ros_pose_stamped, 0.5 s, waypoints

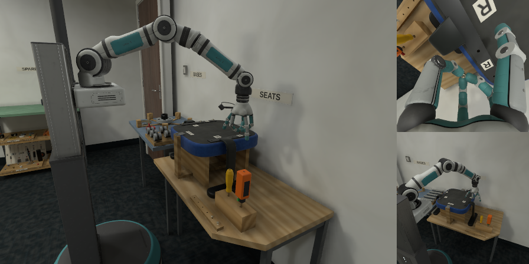R 656 -318 297, -1 3 -100, 100 0 -1, 7, tips 0 -11 132, 90 -29 145, 7 10 132, -6 9 132, -89 -29 145. Base. Camera -3 -1123 608, 45 84 -30, 88 -47 1
pose: {position: {x: 0.6557, y: -0.3177, z: 0.2965}, orientation: {x: -0.707, y: -0.707, z: -0.008, w: 0.012}}
gripper: {position: 0.0067}
thumb: {thumb_x: 0.0000, thumb_y: -0.0108, thumb_z: 0.1320}
index: {index_x: 0.0897, index_y: -0.0290, index_z: 0.1452}
middle: {middle_x: 0.0073, middle_y: 0.0098, middle_z: 0.1320}
ring: {ring_x: -0.0063, ring_y: 0.0090, ring_z: 0.1320}
little: {little_x: -0.0892, little_y: -0.0290, little_z: 0.1451}
base: {forward: 0.0000, left: 0.0000, turn_left: 0.000}

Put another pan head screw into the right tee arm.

pose: {position: {x: 0.7450, y: -0.2703, z: 0.2790}, orientation: {x: -0.707, y: -0.707, z: -0.011, w: 0.011}}
gripper: {position: 0.0000}
thumb: {thumb_x: 0.0000, thumb_y: -0.0069, thumb_z: 0.1291}
index: {index_x: 0.0894, index_y: -0.0289, index_z: 0.1453}
middle: {middle_x: 0.0051, middle_y: 0.0066, middle_z: 0.1292}
ring: {ring_x: -0.0034, ring_y: 0.0062, ring_z: 0.1292}
little: {little_x: -0.0894, little_y: -0.0284, little_z: 0.1455}
base: {forward: 0.0000, left: -0.0002, turn_left: 0.000}
